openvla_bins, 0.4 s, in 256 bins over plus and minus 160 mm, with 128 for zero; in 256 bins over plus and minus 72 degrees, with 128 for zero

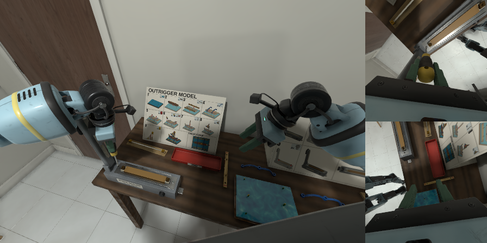R 205 67 488, -44 57 69, 30 -63 72, 50. L -258 83 530, -15 72 68, 37 68 -64, 33. Base. Head -10 41. Camera 642, 0 -75 -66

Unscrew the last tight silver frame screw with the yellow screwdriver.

128 128 128 128 128 128 117 129 127 130 115 188 186 0 128 128 128 128 128
